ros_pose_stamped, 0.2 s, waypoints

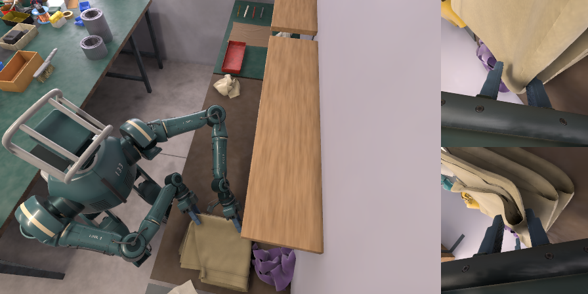R 390 155 846, 80 -17 -57, -35 64 -68, 34. L 551 243 847, 74 -26 -62, -34 64 -69, 34. Base. Camera 647 -13 1929, -33 41 -85, 78 63 0
right_pose: {position: {x: 0.3902, y: 0.1554, z: 0.8462}, orientation: {x: -0.332, y: 0.823, z: -0.260, w: 0.382}}
right_gripper: {position: 0.0336}
left_pose: {position: {x: 0.5509, y: 0.2434, z: 0.8468}, orientation: {x: -0.318, y: 0.841, z: -0.283, w: 0.335}}
left_gripper: {position: 0.0342}
base: {forward: 0.0000, left: 0.0000, turn_left: 0.000}

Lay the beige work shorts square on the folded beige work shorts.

right_pose: {position: {x: 0.3901, y: 0.1561, z: 0.8462}, orientation: {x: -0.330, y: 0.827, z: -0.256, w: 0.377}}
left_pose: {position: {x: 0.5504, y: 0.2437, z: 0.8463}, orientation: {x: -0.318, y: 0.841, z: -0.283, w: 0.335}}
left_gripper: {position: 0.0341}
base: {forward: -0.0078, left: 0.0129, turn_left: 0.000}
